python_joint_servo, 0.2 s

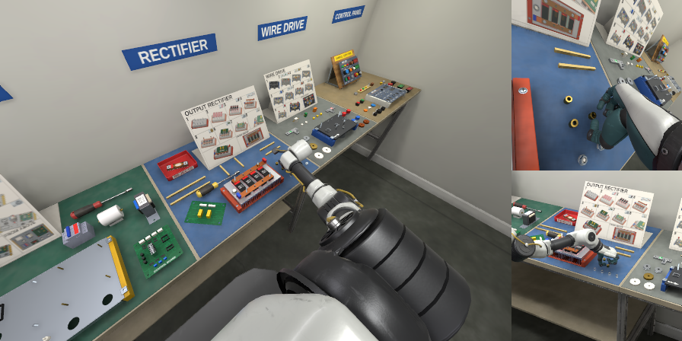R joints 12 39 64 15 -49 39, 451 -619 10, 3 -3 -100, 71 -70 4, 11, tips 18 28 107, 17 65 108, 6 44 74, -10 40 66, -22 39 60. Torso joints 447. Base. Head -40 48. Camera 52 -57 699, 51 -43 -74, -64 -77 0
arm.servo_j([0.215, 0.683, 1.115, 0.257, -0.849, 0.678])
arm.gripper.move(0.011)
arm.move_thumb(0.018, 0.028, 0.107)
arm.move_index(0.017, 0.065, 0.108)
arm.move_middle(0.006, 0.044, 0.074)
arm.move_ring(-0.010, 0.040, 0.066)
arm.move_little(-0.022, 0.039, 0.060)
torso.move(0.447)
base.move(0.000, 0.000, 0.000)
head.move(-0.696, 0.835)

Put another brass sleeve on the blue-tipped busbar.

arm.servo_j([0.235, 0.659, 1.062, 0.238, -0.813, 0.666])
arm.move_middle(0.006, 0.043, 0.074)
arm.move_little(-0.022, 0.039, 0.059)
